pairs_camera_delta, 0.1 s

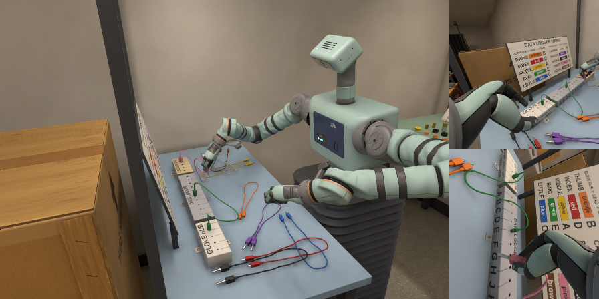R -81 79 1298, -31 75 58, -54 36 -76, 3, tips 15 27 104, 14 49 105, 6 37 53. L 141 145 843, -16 47 87, 99 13 11, 14, tips 13 -20 104, 13 -58 105, 5 -36 62. Base. Camera 1535, -5 -91 -40

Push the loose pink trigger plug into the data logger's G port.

R: position x=-18 y=+4 z=-6 rotation rx=+3.1 ry=-12.4 rz=+2.4 grip=-3 thumb thumb_x=+1 thumb_y=+21 thumb_z=-9 index index_x=+4 index_y=-20 index_z=-10 middle middle_x=+0 middle_y=+0 middle_z=+0 | L: position x=+0 y=+0 z=+0 rotation rx=-0.1 ry=+0.0 rz=+0.0 grip=+1 thumb thumb_x=+0 thumb_y=+0 thumb_z=+0 index index_x=+0 index_y=+0 index_z=+0 middle middle_x=+0 middle_y=+0 middle_z=+0 | base forward=+0 left=+0 turn_left=+0.0
